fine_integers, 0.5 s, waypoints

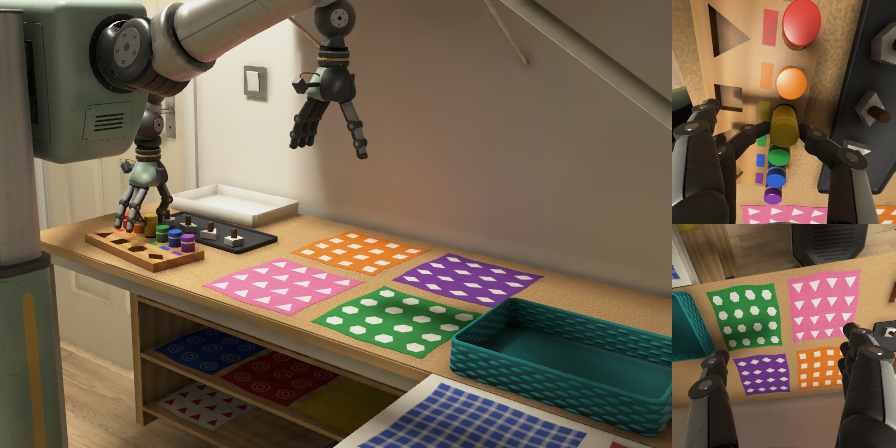R 380 -363 1111, 0 1 -100, 1 100 1, 126, tips 0 -75 145, 23 74 147, 0 74 147, -23 74 147. L 384 204 850, 0 0 -100, 100 -1 0, 27, tips 0 23 145, 23 -78 145, 0 -21 146, -23 -78 145. Base. Camera -724 -1275 1373, 75 60 -28, 64 -77 3
37993,-36305,111061,-108,-31371,-81,12610,0,-7532,14508,2303,7364,14674,0,7364,14674,-2303,7364,14674,38373,20408,84957,-22363,-22050,34,2685,0,2349,14466,2303,-7789,14549,0,-2107,14622,-2303,-7794,14528,0,0,0

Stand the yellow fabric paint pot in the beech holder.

37979,-36299,111070,-108,-31371,-72,12610,0,-7528,14510,2303,7360,14675,0,7360,14675,-2303,7360,14675,38442,20355,84766,-22369,-22058,25,1245,0,1520,14259,2303,-7779,14556,0,-823,14197,-2303,-7785,14536,0,0,0
